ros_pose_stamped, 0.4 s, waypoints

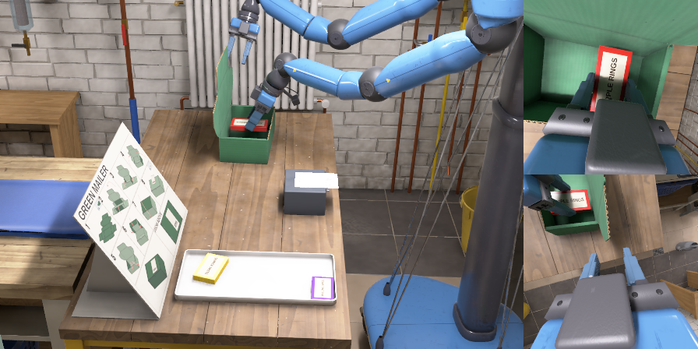R 687 -395 207, 30 43 -85, 96 -13 27, 45. L 638 -208 64, 48 -6 -88, -12 -99 0, 56. Base. Camera 643 1732 1008, -2 -86 -51, -100 2 0
right_pose: {position: {x: 0.6869, y: -0.3946, z: 0.2067}, orientation: {x: -0.703, y: -0.658, z: -0.265, w: 0.059}}
right_gripper: {position: 0.0448}
left_pose: {position: {x: 0.6379, y: -0.2084, z: 0.0639}, orientation: {x: 0.966, y: -0.060, z: 0.250, w: 0.014}}
left_gripper: {position: 0.0561}
base: {forward: 0.0000, left: 0.0000, turn_left: 0.000}

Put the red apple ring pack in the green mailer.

right_pose: {position: {x: 0.6870, y: -0.3940, z: 0.2067}, orientation: {x: -0.703, y: -0.658, z: -0.265, w: 0.059}}
left_pose: {position: {x: 0.6389, y: -0.2077, z: 0.0242}, orientation: {x: 0.967, y: -0.060, z: 0.249, w: 0.014}}
left_gripper: {position: 0.0671}
base: {forward: 0.0001, left: 0.0000, turn_left: 0.000}
